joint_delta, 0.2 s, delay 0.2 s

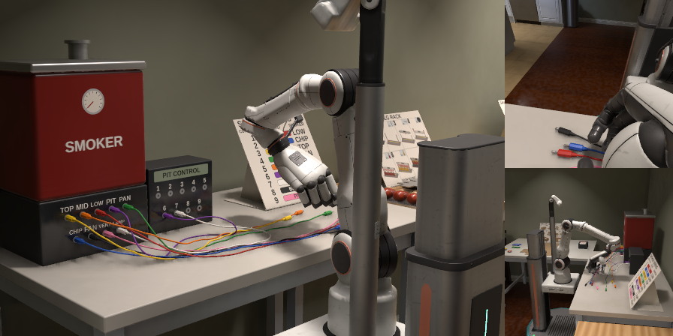R joints 15 7 104 -72 127 142, 387 -251 69, 0 -49 -87, -98 16 -8, 11, tips 25 43 155, 25 90 156, 9 62 105, -14 57 94, -30 55 84. Torso joints 350. Base. Camera -844 1197 522, 71 -68 -18, -69 -72 0

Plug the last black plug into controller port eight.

R592555493517501578499t500499500i500500500m500500500r500501500l500500500 B500500500
